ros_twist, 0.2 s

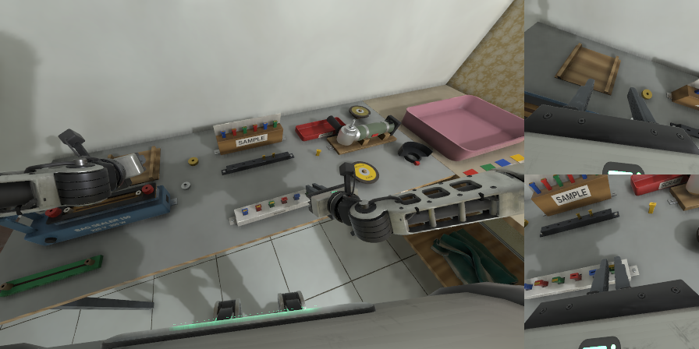R 388 -188 77, 77 16 -61, 20 -98 0, 11. L 474 329 154, 77 27 -57, 33 -94 0, 60. Base. Head -6 52. Camera 115 -8 516, 61 -6 -79, -10 -99 0

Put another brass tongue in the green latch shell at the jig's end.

right_twist: {linear: {x: 0.000, y: 0.000, z: -0.010}, angular: {x: 0.00, y: 0.00, z: 0.00}}
right_gripper: {position: 0.000}
left_twist: {linear: {x: 0.000, y: 0.000, z: 0.000}, angular: {x: 0.00, y: 0.00, z: 0.00}}
left_gripper: {position: 0.060}
cmd_vel: {linear: {x: 0.000, y: 0.000}, angular: {z: 0.00}}
head: {pan: 0.00, tilt: 0.00}
